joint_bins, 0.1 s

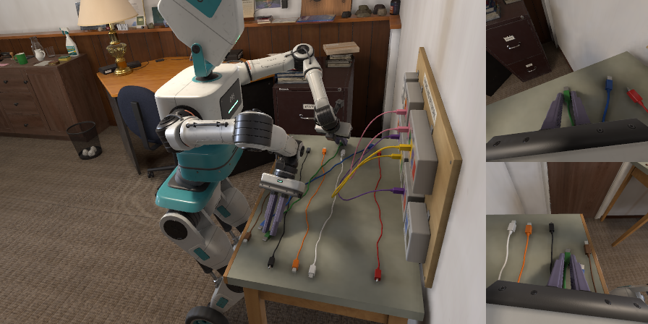R joints 108 25 -132 116 -82 94 8, 323 -286 18, -18 -64 -75, -97 26 0, 14. L joints 100 27 -122 99 -109 96 -33, 496 291 18, 19 64 -74, 96 -29 0, 22. Torso joints 289. Base. Camera 562 -1076 769, -30 80 -52, 95 29 -11

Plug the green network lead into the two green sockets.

128 128 128 128 128 128 128 0 128 128 128 128 128 128 128 0 128 128 128 128
